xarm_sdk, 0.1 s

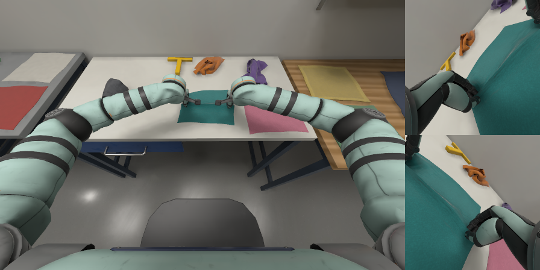R 582 -122 832, 1 0 -100, 100 -4 1, 0, tips 13 36 102, 17 48 104, 3 50 104. L 592 76 831, 1 0 -100, -100 4 -1, 0, tips 14 -35 102, 17 -47 104, 4 -49 104. Base. Head 0 50. Camera 158 0 1306, 50 0 -87, 0 -100 0
right.set_servo_cartesian([581.7, -122.1, 832.2, 179.7, -0.1, 87.5])
right.set_gripper_position(0)
right.move_thumb(13.5, 36.5, 101.7)
right.move_index(17.2, 48.3, 104.2)
right.move_middle(3.3, 49.7, 104.0)
left.set_servo_cartesian([591.5, 76.5, 831.4, -179.5, 0.3, -92.3])
left.set_gripper_position(4)
left.move_thumb(13.8, -35.4, 101.9)
left.move_index(17.3, -47.3, 104.0)
left.move_middle(3.8, -49.5, 103.8)
base.move(0.0, 0.0, 0.0)
head.move(0.0, 50.0)

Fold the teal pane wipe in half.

right.set_servo_cartesian([582.5, -122.3, 834.4, 179.7, 0.0, 87.5])
right.move_thumb(14.5, 44.6, 98.7)
right.move_index(17.1, 41.0, 101.5)
right.move_middle(3.4, 46.3, 102.9)
left.set_servo_cartesian([591.7, 76.3, 832.6, -179.7, 0.3, -92.3])
left.set_gripper_position(0)
left.move_thumb(14.0, -43.5, 98.8)
left.move_index(16.9, -40.6, 101.7)
left.move_middle(3.8, -46.8, 102.8)
